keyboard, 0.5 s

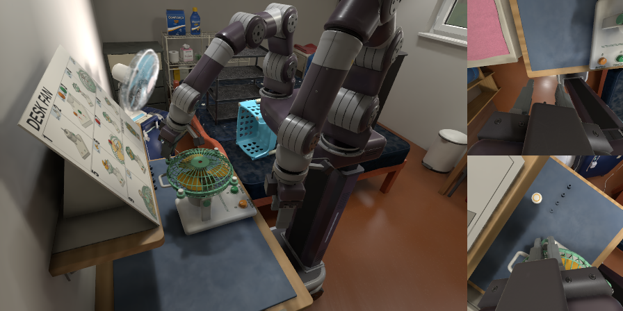R -189 504 702, -35 93 15, 38 0 93, 14. L 138 470 422, 1 100 1, -7 -1 100, 45. Base. Camera 754, 3 58 81, 100 -6 0

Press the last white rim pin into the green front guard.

R> f12 x14
